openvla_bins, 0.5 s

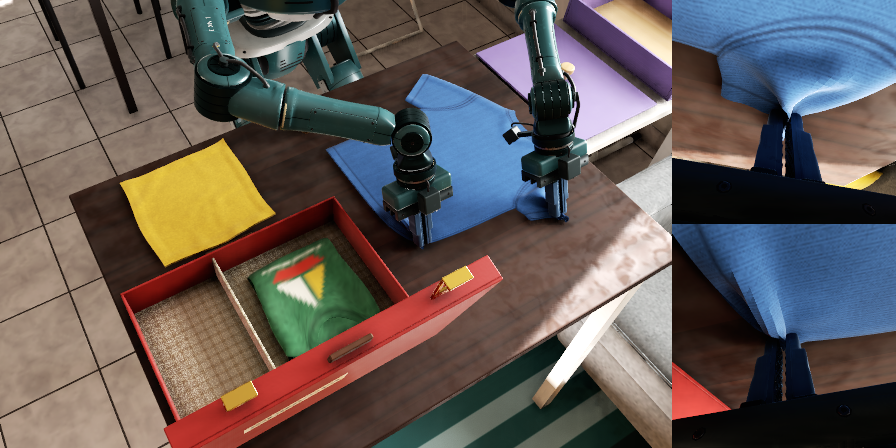R 152 23 1106, 16 80 58, 87 -40 30, 5. L 403 -29 1144, 23 84 49, 86 -41 30, 5. Base. Camera 924, 0 -59 -81

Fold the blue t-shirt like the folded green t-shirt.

130 125 126 128 128 128 16 128 124 124 127 130 127 16 128 128 128
